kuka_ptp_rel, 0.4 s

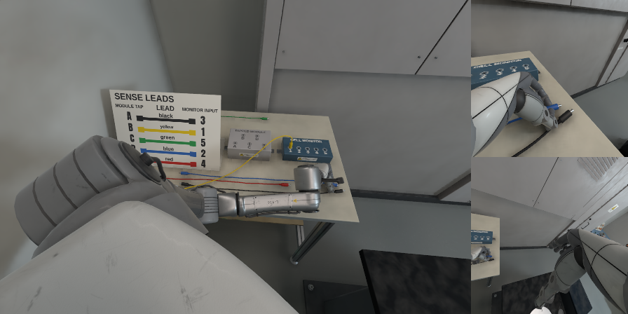R joints 94 62 -45 107 -100 103 -117, 544 -144 558, 0 0 -100, 100 0 0, 104, tips 9 -10 133, 25 112 135, 7 113 135, -11 113 131. L joints 18 16 -38 86 -8 -51 94, 680 102 4, 29 -50 -82, -86 -51 0, 0, tips 18 -40 122, 19 -61 123, 7 -47 71, -11 -44 63. Torso joints 863. Base. Head 46 51. Camera 109 54 706, 44 46 -77, 72 -70 0

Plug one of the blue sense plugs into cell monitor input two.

R: PTP_REL {A1 -0.03, A2 0.03, A3 0.01, A4 0.07, A5 0.00, A6 -0.01, A7 0.04}
L: PTP_REL {A1 1.90, A2 2.25, A3 -1.17, A4 5.31, A5 2.68, A6 -6.94, A7 -1.98}
L: GRIP(0.6)
L: SET_thumb({thumb_x -2.0, thumb_y 13.9, thumb_z 8.6})
L: SET_index({index_x -4.0, index_y -11.9, index_z 10.9})
L: SET_middle({middle_x 0.1, middle_y -0.5, middle_z -3.0})
L: SET_ring({ring_x 0.0, ring_y -1.3, ring_z -1.9})
